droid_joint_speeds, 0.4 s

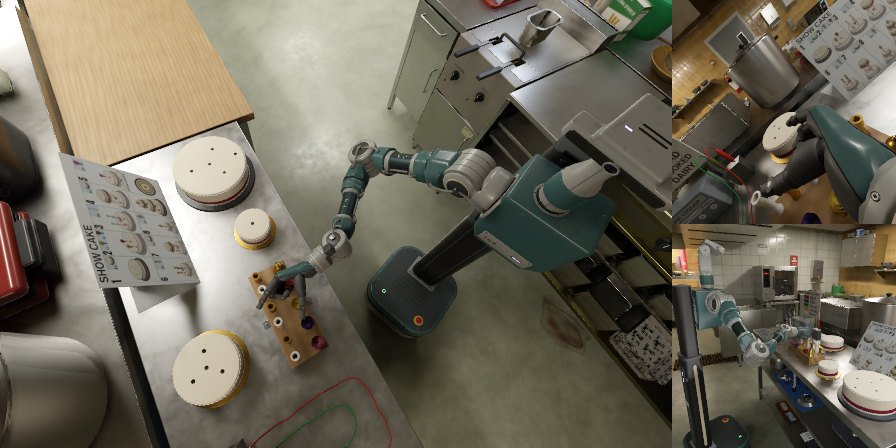R joints -5 55 -7 118 -12 -39 147, 578 -316 1001, 85 47 -24, 48 -87 2, 67, tips 15 -9 124, 15 102 125, 7 44 75, -10 40 66, -21 39 60. Torso joints 709. Base. Camera 619 -181 1822, -35 -21 -91, -65 75 8

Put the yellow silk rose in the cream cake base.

[0.04, -0.03, -0.18, 0.19, 0.07, -0.71, -0.18, 0.61, 0.000, 0.040, 0.001, 0.001, -0.041, 0.001, 0.000, 0.000, 0.000, 0.000, 0.000, 0.000, 0.000, 0.000, 0.000, -0.001, 0.000, 0.000, 0.000]
